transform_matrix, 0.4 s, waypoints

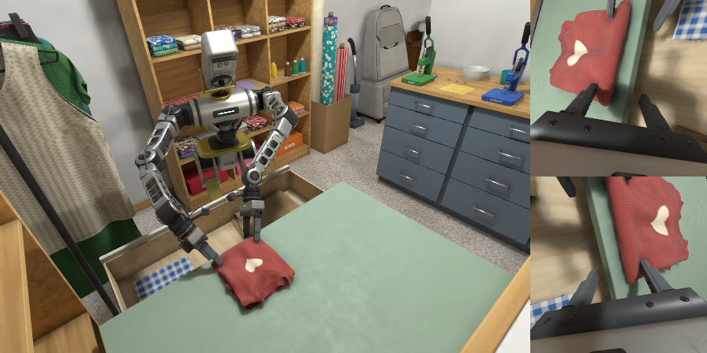R 695 -215 782, 47 47 -75, 75 24 62, 74. L 651 -78 783, 66 -28 -69, -75 -24 -62, 76. Base. Camera 1349 -228 1523, -78 24 -57, 34 94 -7
right matrix: -0.468 0.752 0.465 0.695 0.850 0.237 0.471 -0.215 0.244 0.616 -0.749 0.782; gripper: 0.074
left matrix: -0.007 -0.750 0.661 0.651 -0.928 -0.241 -0.283 -0.078 0.372 -0.615 -0.695 0.783; gripper: 0.076
base: 0.000 0.000 0.000

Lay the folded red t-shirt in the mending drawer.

right matrix: -0.467 0.751 0.466 0.694 0.850 0.237 0.470 -0.214 0.242 0.616 -0.749 0.777
left matrix: -0.006 -0.751 0.660 0.650 -0.928 -0.242 -0.283 -0.078 0.372 -0.614 -0.696 0.778
